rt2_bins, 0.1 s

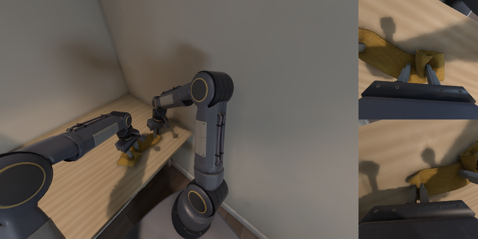R 458 -231 149, 2 26 -97, 7 96 26, 7. L 436 -78 161, -2 4 -100, -44 90 5, 40. Base. Head -40 45. Camera 34 -54 723, 54 -45 -71, -64 -77 0

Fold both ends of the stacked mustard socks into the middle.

0 128 128 128 128 128 128 239 128 129 135 128 128 128 163 128 128 128 128 128
